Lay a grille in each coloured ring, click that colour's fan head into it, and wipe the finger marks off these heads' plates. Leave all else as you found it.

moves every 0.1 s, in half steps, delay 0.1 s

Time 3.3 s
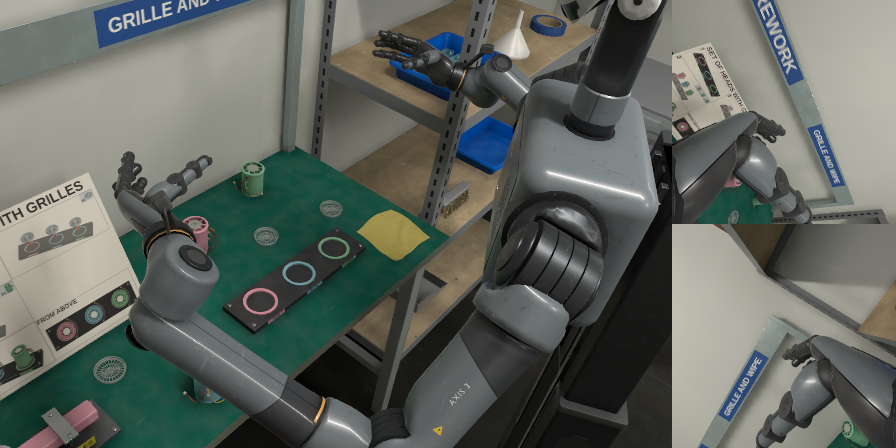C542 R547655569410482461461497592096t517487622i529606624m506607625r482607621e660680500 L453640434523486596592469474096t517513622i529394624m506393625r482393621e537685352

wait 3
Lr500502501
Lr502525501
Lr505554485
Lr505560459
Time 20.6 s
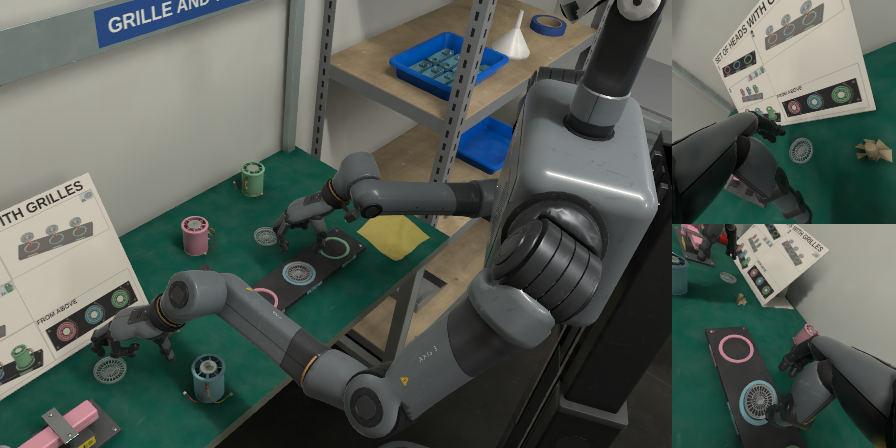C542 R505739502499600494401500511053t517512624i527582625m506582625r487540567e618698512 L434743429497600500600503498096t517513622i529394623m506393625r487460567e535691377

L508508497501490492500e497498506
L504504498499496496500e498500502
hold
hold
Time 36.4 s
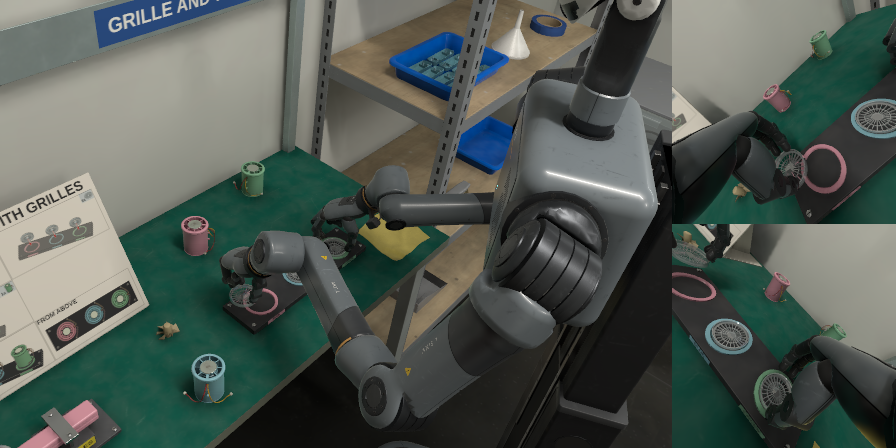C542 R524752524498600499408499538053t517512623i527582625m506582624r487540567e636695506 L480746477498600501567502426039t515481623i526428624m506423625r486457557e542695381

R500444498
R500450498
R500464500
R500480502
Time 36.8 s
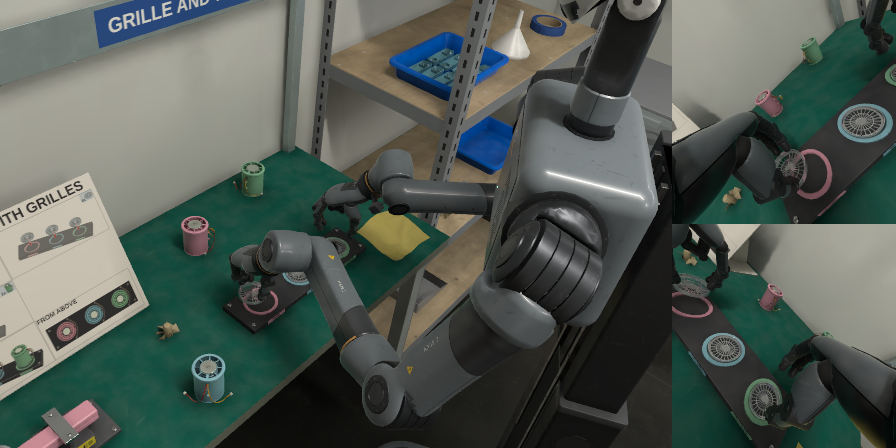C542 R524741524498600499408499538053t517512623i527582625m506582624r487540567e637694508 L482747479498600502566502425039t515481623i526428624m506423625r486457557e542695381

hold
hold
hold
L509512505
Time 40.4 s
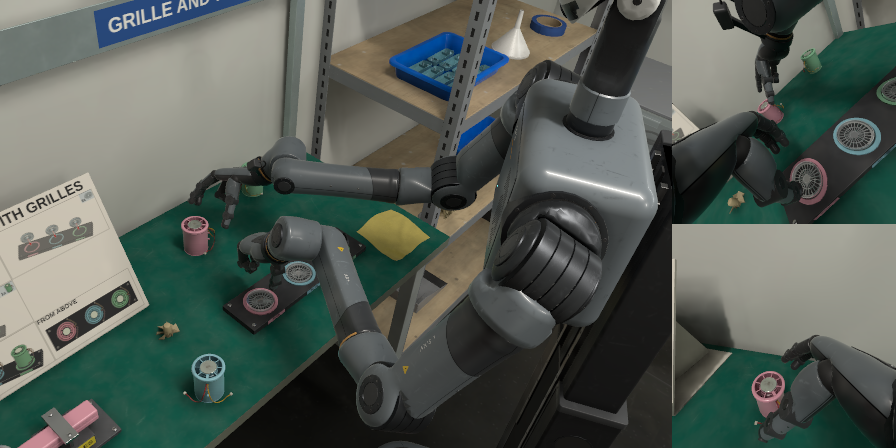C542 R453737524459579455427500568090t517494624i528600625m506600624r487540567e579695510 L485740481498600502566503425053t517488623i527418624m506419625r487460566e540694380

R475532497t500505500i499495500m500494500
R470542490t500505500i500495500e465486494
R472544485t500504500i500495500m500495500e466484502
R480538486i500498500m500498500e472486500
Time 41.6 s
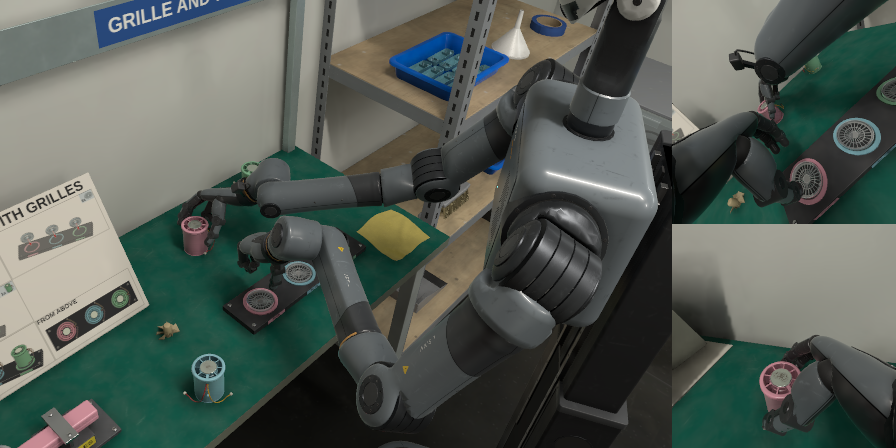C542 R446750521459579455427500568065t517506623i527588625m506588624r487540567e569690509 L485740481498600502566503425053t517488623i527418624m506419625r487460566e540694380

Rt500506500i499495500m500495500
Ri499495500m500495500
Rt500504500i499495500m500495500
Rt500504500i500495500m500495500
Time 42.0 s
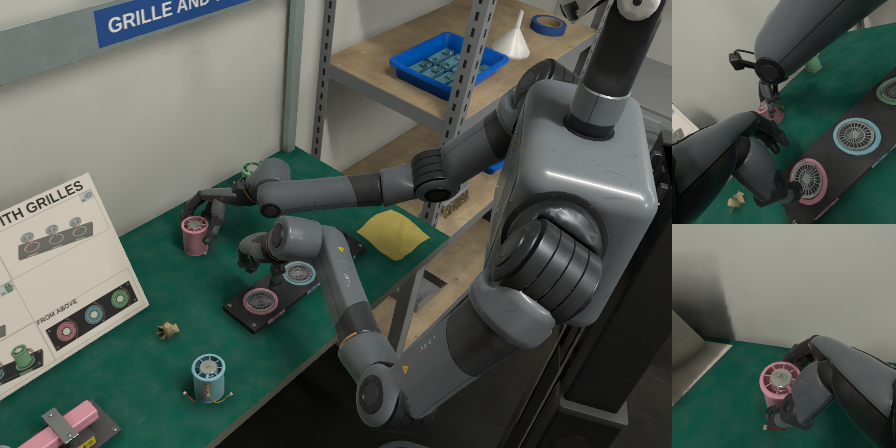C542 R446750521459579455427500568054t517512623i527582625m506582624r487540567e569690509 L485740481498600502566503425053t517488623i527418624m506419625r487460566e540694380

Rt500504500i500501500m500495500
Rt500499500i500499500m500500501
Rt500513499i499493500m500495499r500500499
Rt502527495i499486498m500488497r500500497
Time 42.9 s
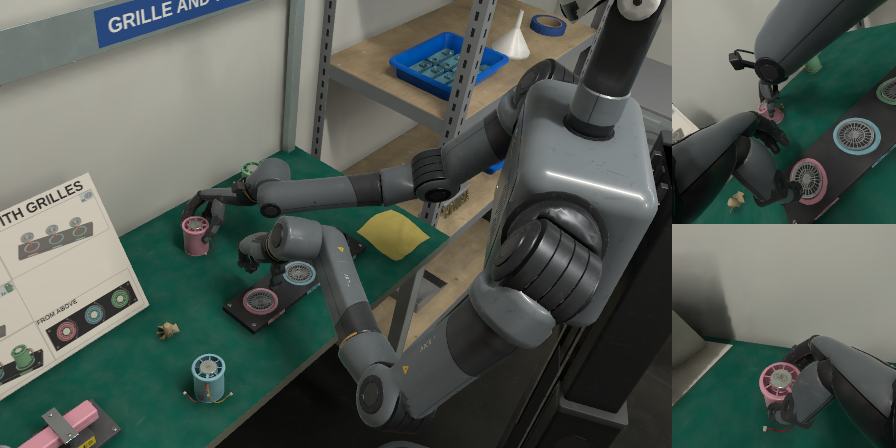C542 R446750521459579455427500568047t516515624i526579625m506579624r487541562e569690509 L486740481498600502566503425053t517488623i527418624m506419625r487460566e540694380

hold
R500496500t504537489r500501497 L500500498
R502478500 L496496486504492498500
R505456495500498500500 L492492471510484497500
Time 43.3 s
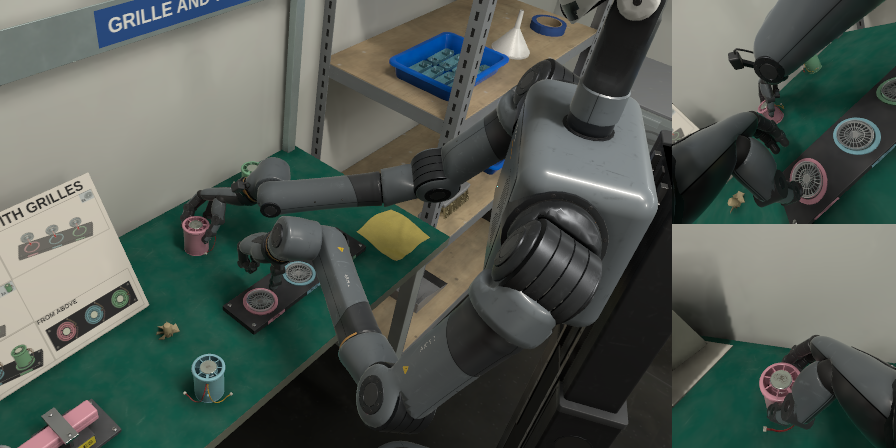C542 R446748521459579455427501569047t516515624i526578625m506579624r487541558e570691509 L485740480499600504568503426053t517488623i527418624m506419625r487460566e541695379

R521444479500494500500t505537489r500501498 L490486457513476494500
R541444460500490502500 L489482449517472494500
R558458446500486502500 L489482445519470493500
R566474437500482500500 L489484443519468491500
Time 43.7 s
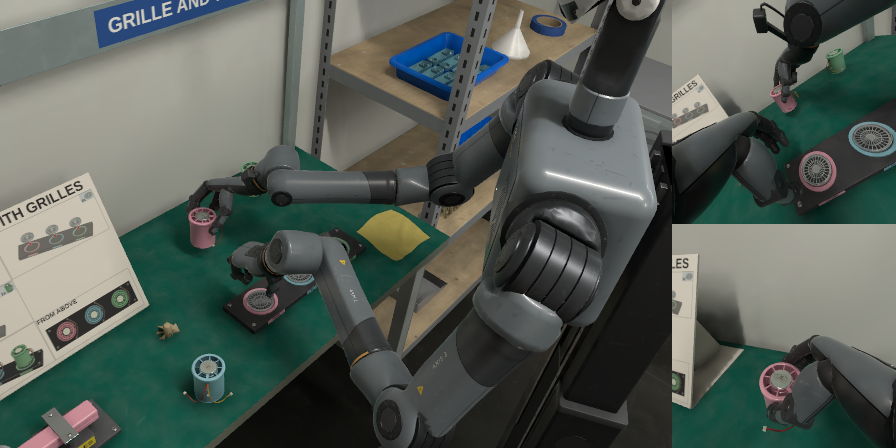C542 R454737513461579453423500563047t517515624i526579625m506579624r486542557e582695511 L483736470502599516581508442053t517488623i527418624m506419625r487460566e549697371

R572490432500482498500 L487484445519468491500
R572500430500482500500e569514503 L485484445517468492500
R570508431500482500500 L487484445517468492500
R568514435498482500500 L487484445519468493500e541504477
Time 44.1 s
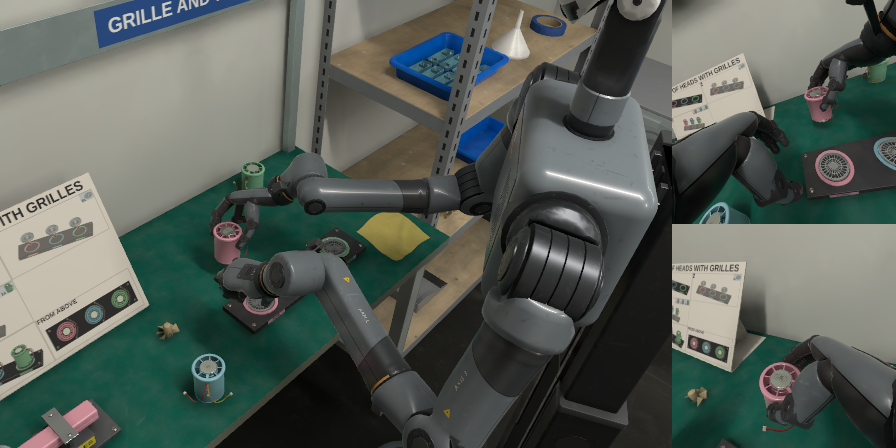C542 R470736498468580449415500553047t517515624i526579625m506579624r486542556e597699511 L480732458502595531593509465053t517488623i527418624m506419625r487460566e559699366

R554514449498484500500 L487484445519470493500e542504480
R538510463500490498500 L489484445517470492500e545504488
R518506482500494498500 L487486447517468492500e546504494
R505504493 L487486447519468491500
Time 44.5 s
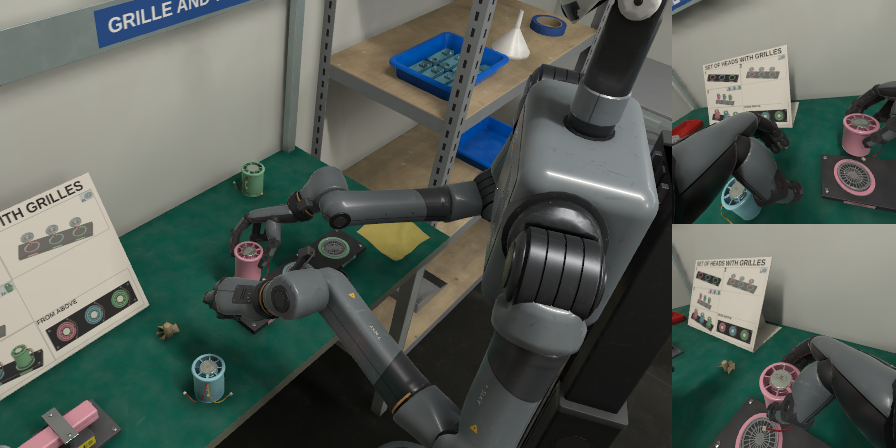C542 R479738490472580446411500546047t517515624i526579625m506579624r486542556e604699510 L477729446499590544599507489053t517488623i527418624m506419625r487460566e569700362

L487486447519468491500
L489484449517470494500
L493488459514476496500
L494492471510484497500
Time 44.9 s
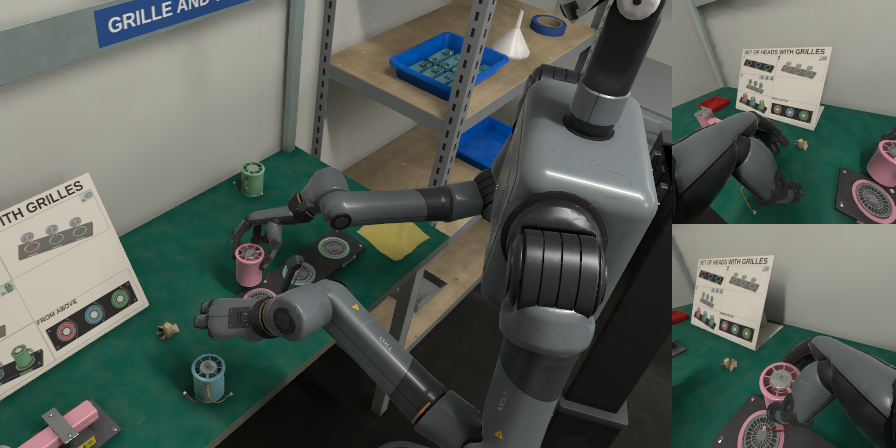C542 R479738489472579446411500546047t517515624i526579625m506579624r486542556e604699511 L475725436492583555599502512053t517488623i527418624m506419625r487460566e578701363

L496496486504492498500
hold
L500500500
L500500500500500500500
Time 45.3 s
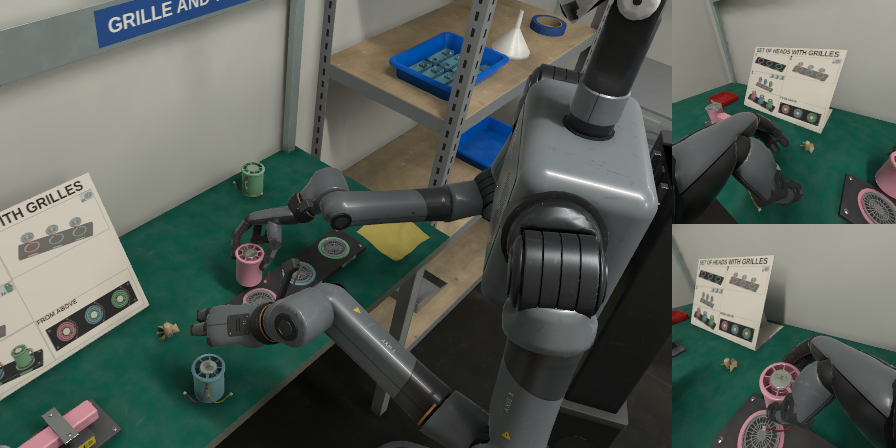C542 R479739490473579446411500546047t517515624i526579625m506579624r486542556e604699511 L474725434491582556599500515053t517488623i527418624m506419625r487460566e579701363

R502500498
R507502489504500498500
R515506476507500495500
R521510463513500492500
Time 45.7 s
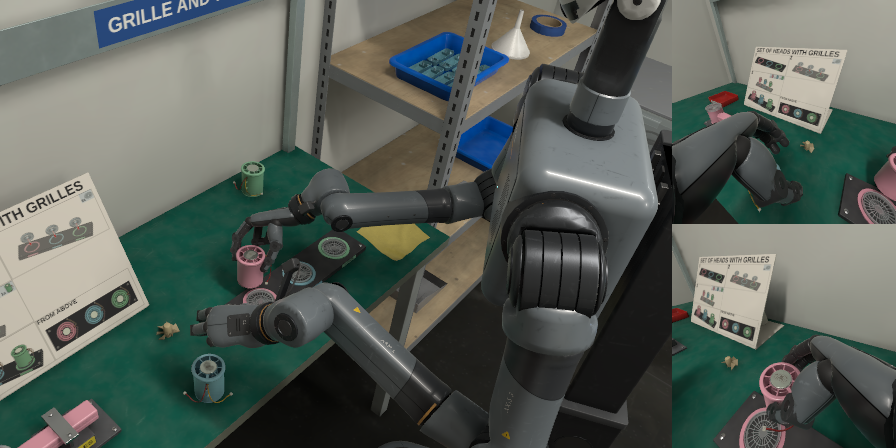C542 R481739487474581448411501546047t517515624i526579625m506579624r486542556e605700509 L474725434491582556599500515053t517488623i527418624m506419625r487460566e579701363

R524512455515500492500
R521512459513500492500
R515510472509500495500
R508510487
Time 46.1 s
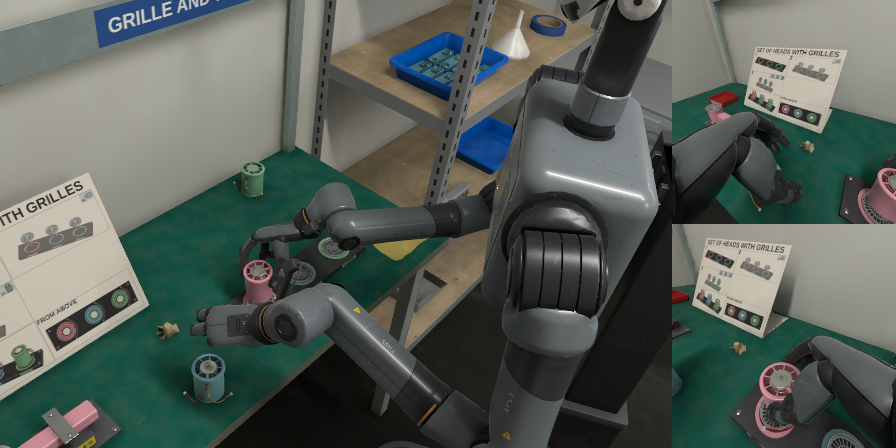C542 R485742479478587456411501546047t517515624i526579625m506579624r486542556e607702502 L474725434491582556599500515053t517488623i527418624m506419625r487460566e579701363

R503510496
R501508496
R499506494498500500500
R498504496496500502500
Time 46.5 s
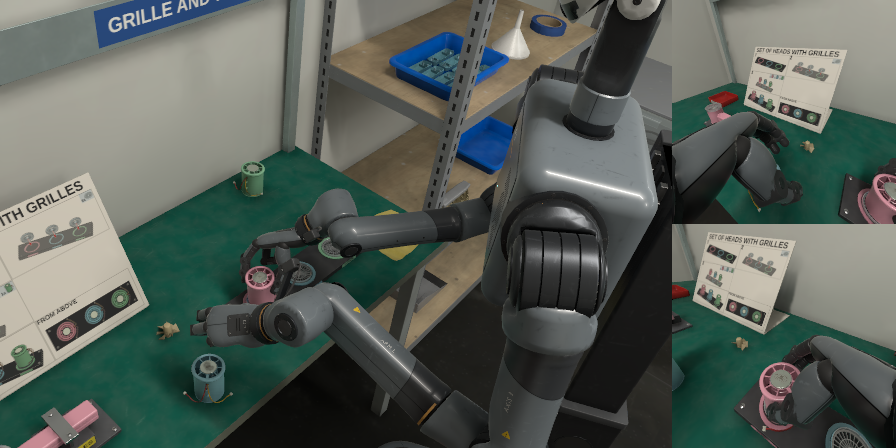C542 R485744478478587456411501546047t517515624i526579625m506579624r486542556e607702501 L474725434491582556599500515053t517488623i527418624m506419625r487460566e579701363

R494502503492500503500
R499504504491500505500
R502504504491500505500
R505508505489500506500
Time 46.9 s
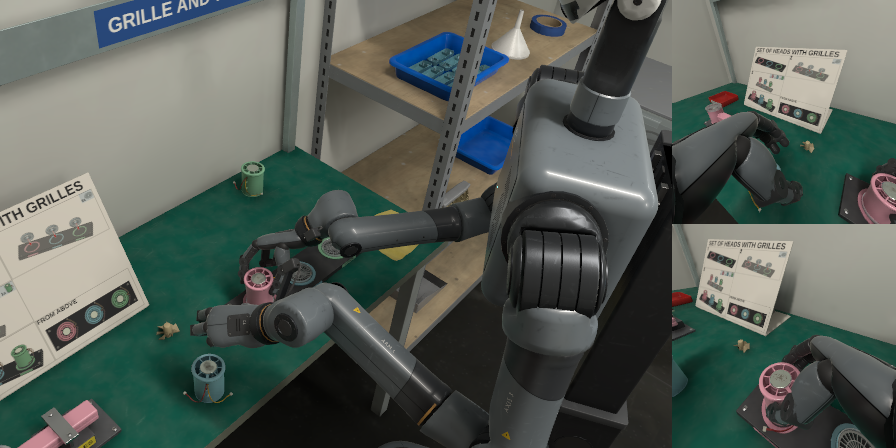C542 R485744478476584451411501546047t517515624i526578625m506578624r486542556e608702502 L474725434491582556599500515053t517488623i527418624m506419625r487460566e579701363

R505510507489500506500
R505516505492500503500
R502520502
R502526502
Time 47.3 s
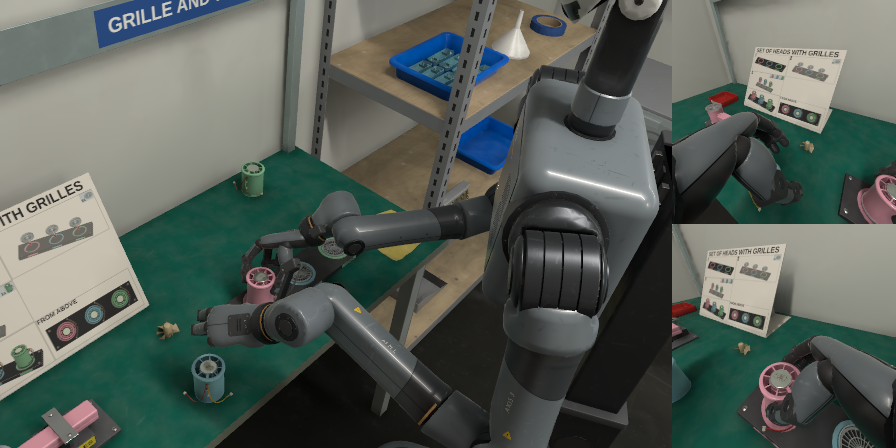C542 R486745479473579446411501546047t518515624i526578625m506578624r486542556e610701503 L474725434491582556599500515053t517488623i527418624m506419625r487460566e579701363

R502532500
R502532500
R502530500
hold
hold
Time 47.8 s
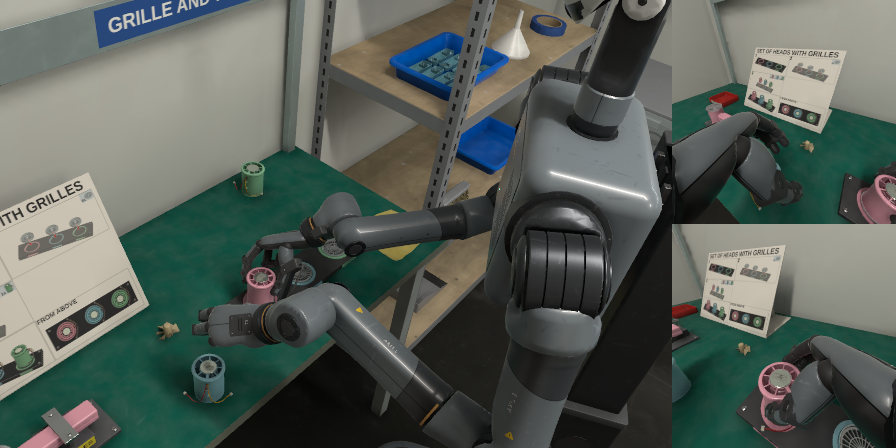C542 R486746479472579446411500545047t519514623i526578624m506577624r486542556e610701504 L475724434491582556599500515053t517488623i527418624m506419625r487460566e579701363

R502518500
R502506500
R500496498
R500488498
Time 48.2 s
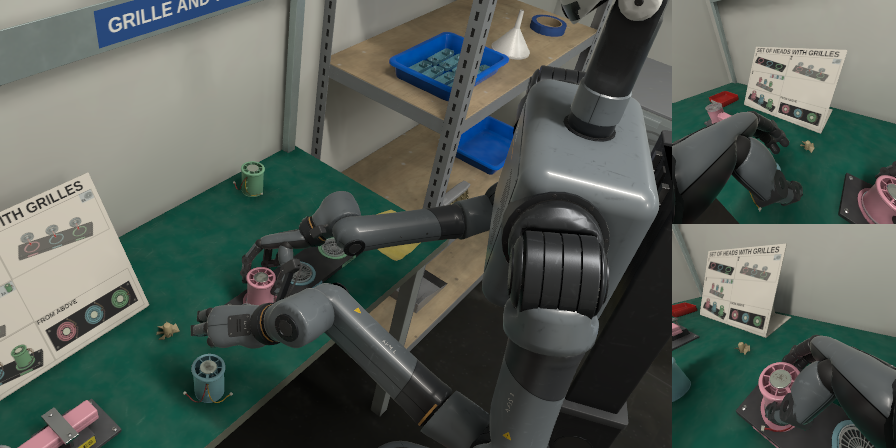C542 R486745479473580446411501546047t518514623i526578624m506578624r486542556e610701503 L474725434491582556599500516053t517488623i527418624m506419625r487460566e579701363

R502486498
hold
R500498500
hold
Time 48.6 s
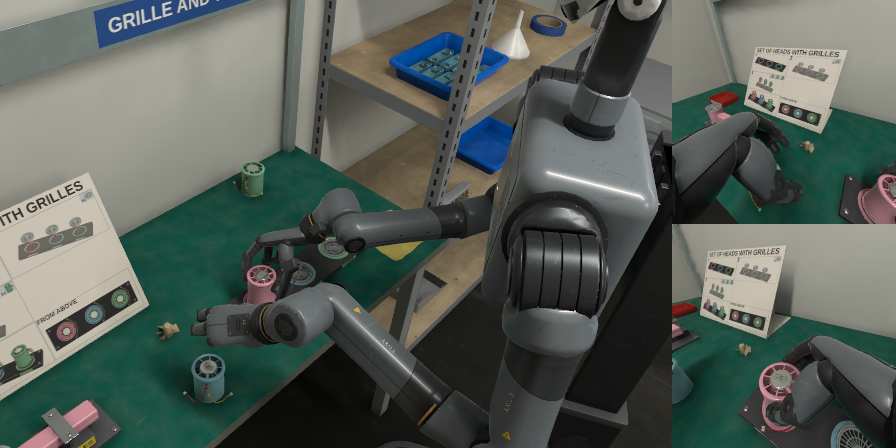C542 R486743479474580446411502546047t518514623i526578624m506578624r486542556e610701503 L474725434491582556599500515053t517488623i527418624m506419625r487460566e579701363

hold
hold
hold
R500502500
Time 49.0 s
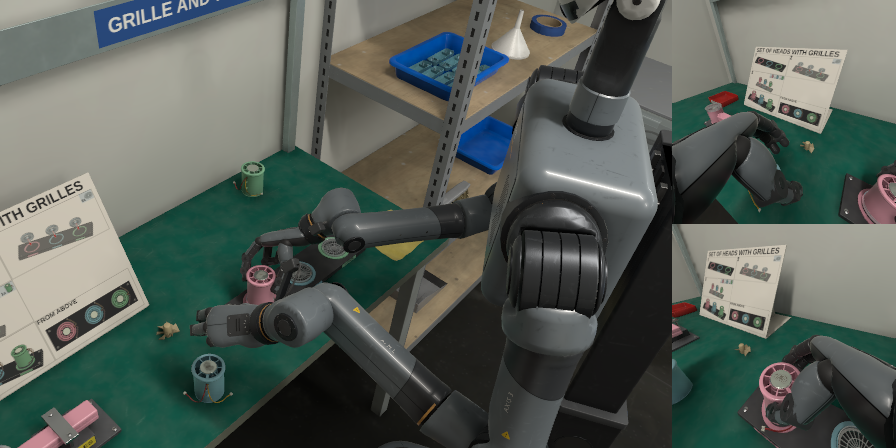C542 R486744479474580446411502546047t518514623i526578624m506578624r486542556e610701503 L474725434491582556599500515053t517488623i527418624m506419625r487460566e579701363

R500506502
R500508502
R500508502
hold
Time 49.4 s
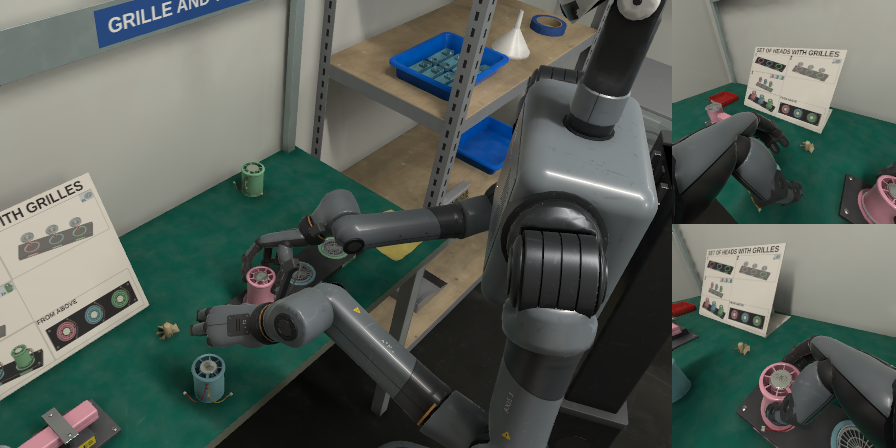C542 R486745480474580446411502546047t518514623i526578624m506578624r486542556e610701503 L474725434491582556599500515053t517488623i527418624m506419625r487460566e579701363

hold
R500502500t503529494i499486498m500486497 L500512484500496500500t500502500i500498500m500497500
Rt501510499i500495500m500495499 L500528466498490500500t500508500i501492500m500491500
Rt500499500i500501500m500501500 L500542452496486499500t500513500i501487500m500486500
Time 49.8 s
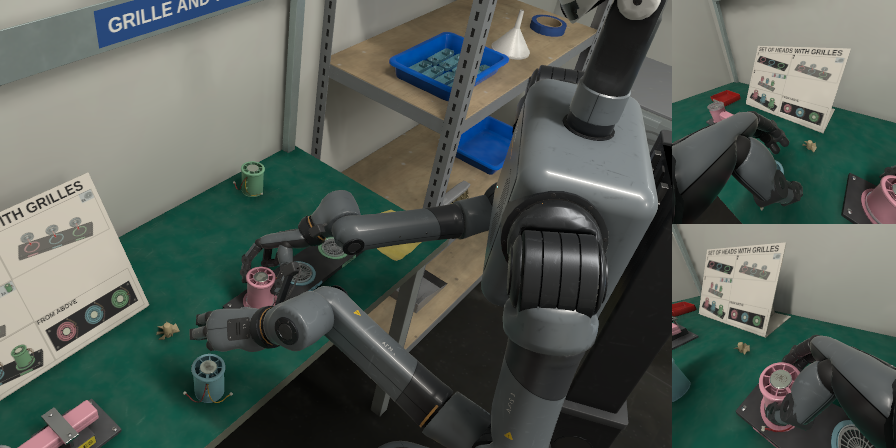C542 R486745480473580446411501546048t518514624i526578625m506578624r486542556e610701503 L474728430489582556598500519058t517491623i527415625m506415625r487460566e581701363

Rt500499500i500501500m500501500 L499550444496484499500t500516500i501485500m500485500
Rt500499500i500502500m500502500 L498544452496486499500
Rt500499500i500502500m500502500 L500530466496490499500t500506500
Rt500494500i501506500m500506500r500499502 L500514482498494500500m500498500
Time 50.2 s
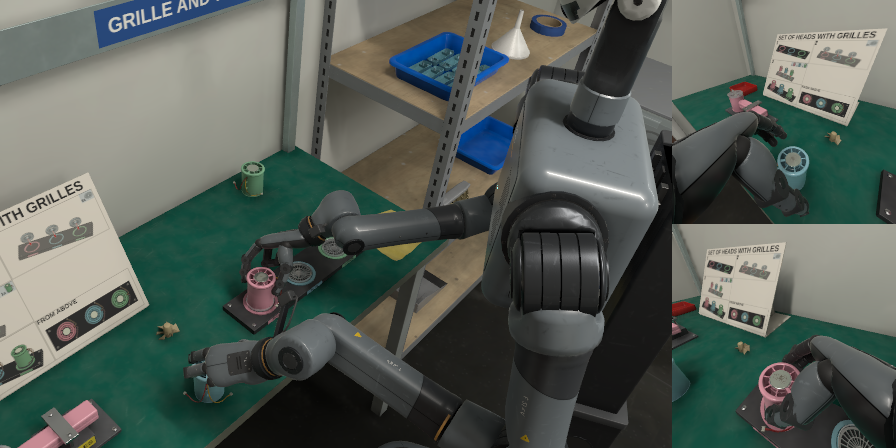C542 R486745480474580446411501546053t518511624i527581625m506581624r486542556e610701503 L473736420485584552596500529089t517506623i528401625m506401625r487460566e586700363

Rt500489499i501510500m500511500r500499505
Rt500487500i501514500m500515500r500498506
Rt499490500i501511500r500499506
Rt499495500i501505500m500505500r500499505
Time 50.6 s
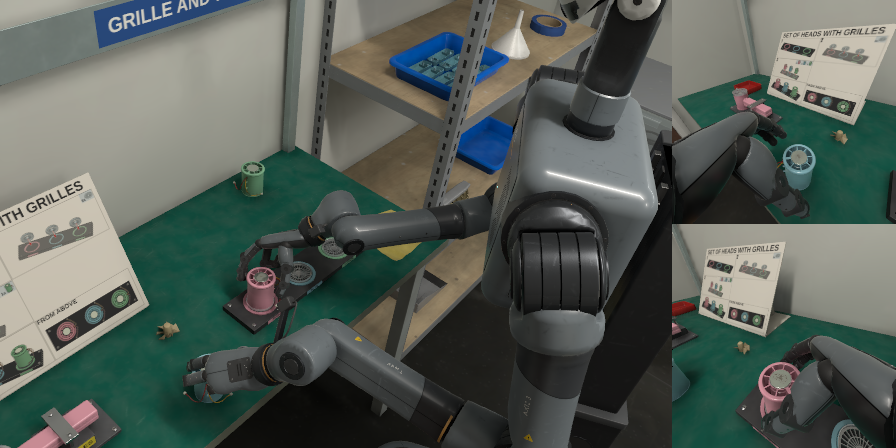C542 R486745480474580446411502546080t517498623i528595625m506595625r487540563e610701503 L473737419484584551596500530089t517506623i528400625m506400625r487460566e587700363

Rm500501500r500500504
L500500500
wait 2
R502498502
R507484511
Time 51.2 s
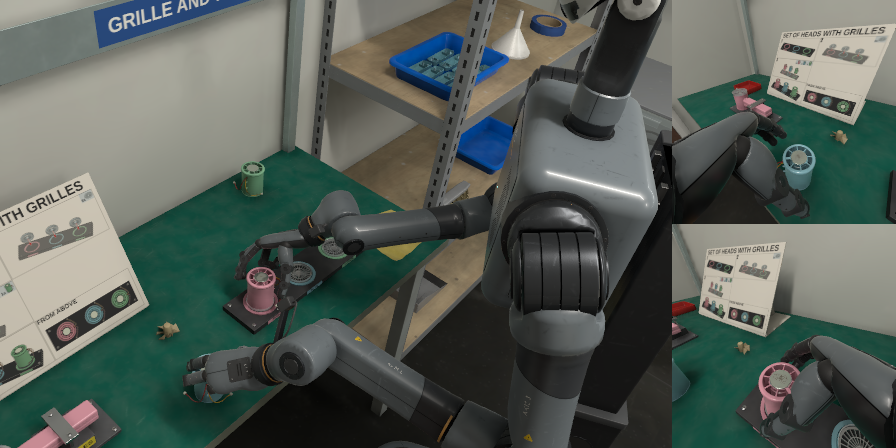C542 R486745480474580446411502546082t517497623i528596625m506596624r487540566e610701503 L473737419484584551596500530089t517506623i528400625m506400625r487460566e587700363

R513468525
R517450536
R520442546500504500500
R520458560502514500500e526492517
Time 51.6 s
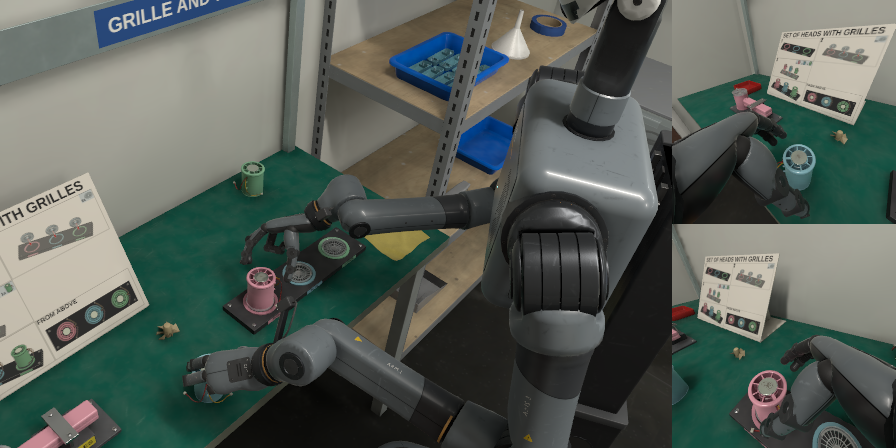C542 R489735487473580447412501547082t517497623i528596625m506596624r487540566e614699509 L473737419484584551596500530089t517506623i528400625m506400625r487460566e587700363

R520482574502526500500e528498498
R518498580502532500500
R518502580502532500500
R518506580502532500500
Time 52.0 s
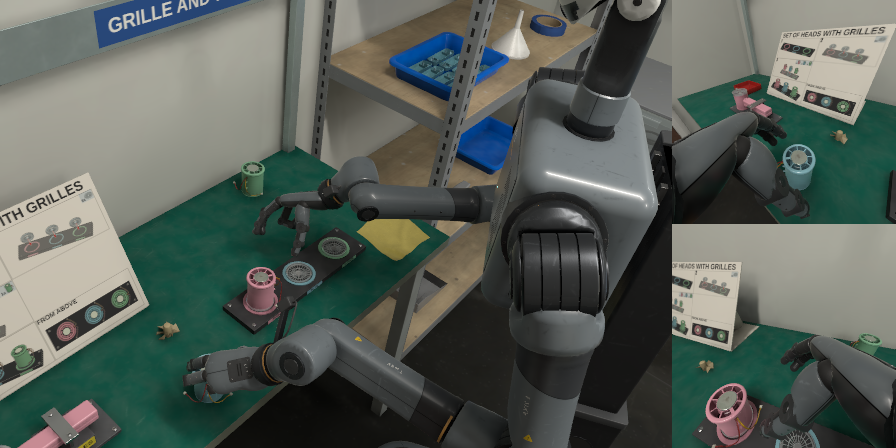C542 R493733505462581455424501565082t517497623i528596625m506596624r487540566e620699507 L473737419484584551596500530089t517506623i528400625m506400625r487460566e587700363

R518506576502532498500
R512504559504526498500
R507504541502518500500
R505502520
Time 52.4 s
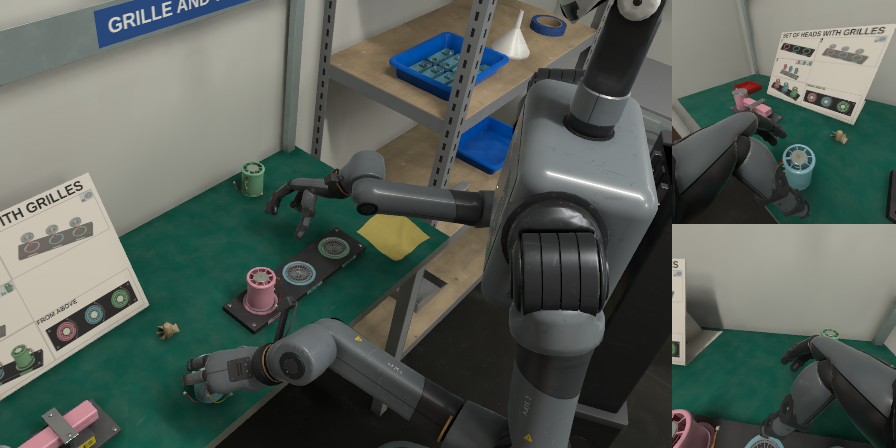C542 R496734519455582464438501578082t517497623i528596625m506596624r487540566e622700502 L473737419484584551596500530089t517506623i528400625m506400625r487460566e587700363

R503500506502502500500
R500500500
hold
hold
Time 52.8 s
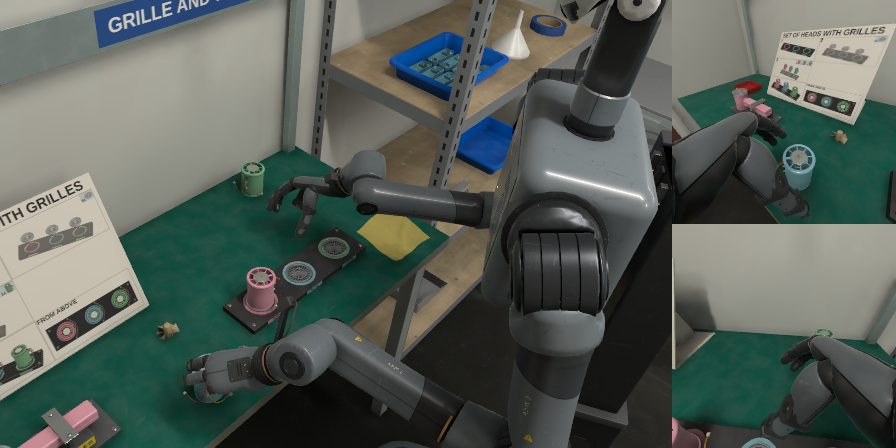C542 R496735519455582465439500579082t517497623i528596625m506596624r487540566e622700501 L473737419484584551596500530089t517506623i528400625m506400625r487460566e587700363

hold
L487516508t500494500i499506500m500505500
L475532513
L472542520t500495500i499505500m500505500e472506516
L477546523t500499500i500501500m500501500e469502506
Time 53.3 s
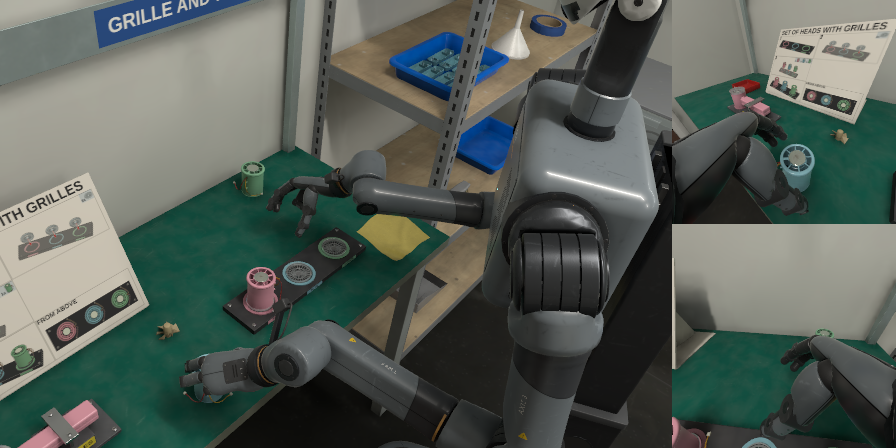C542 R496734519455582465439500579082t517497623i528596625m506596624r487540566e622700501 L470742421484584551596500530079t517501624i528406625m506404625r487460566e582701366

L485540522t500493501i500504501m500504500e471500498
L494530515t500498500i500502500m500502500
L499516508t500495500i500502500m500502500
Lt500490500i500505500m500504500r500499498
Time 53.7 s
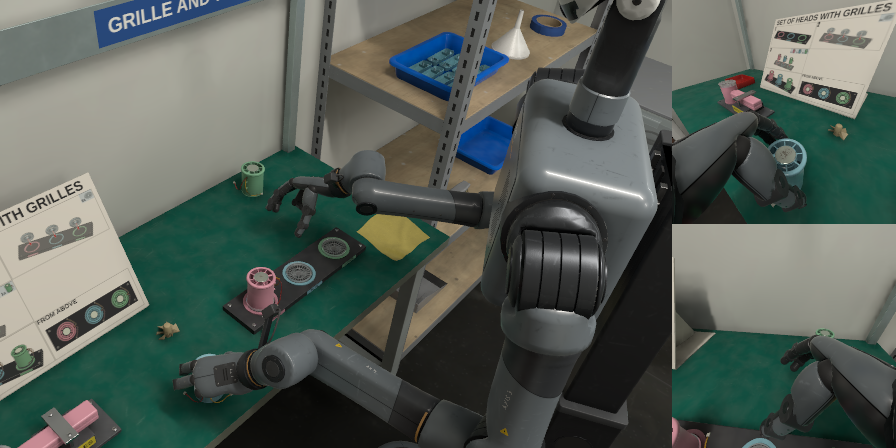C542 R496735519455582465439500579082t517497623i528596625m506596624r487540566e622700501 L467750425484584551596500530072t517497624i528409625m506407625r487460566e578702367

Lt500502500i500499500m500501500r500500501
Lr500500501
Lt500500499i500502500m500503500
Lt500498500m500505500
